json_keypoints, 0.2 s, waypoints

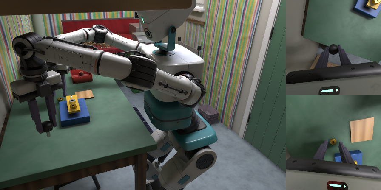R 554 -173 43, 0 0 -100, -97 24 0, 44. L 559 261 145, 1 -1 -100, -83 -55 0, 35. Base. Camera 429 913 561, -25 -85 -46, -96 27 1
{"right": {"points": [554.7, -173.1, 162.8, 585.5, -180.4, 42.6, 523.0, -165.0, 42.9]}, "left": {"points": [558.1, 261.9, 264.8, 536.1, 246.1, 144.8, 581.6, 276.3, 144.8]}, "base": [0.0, 0.0, 0.000]}

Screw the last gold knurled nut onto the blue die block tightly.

{"right": {"points": [554.8, -172.1, 162.3, 586.1, -178.8, 42.2, 523.1, -165.6, 42.4]}, "left": {"points": [557.9, 261.5, 265.7, 540.3, 248.7, 145.7, 576.8, 272.9, 145.7]}, "base": [0.1, 0.0, 0.000]}
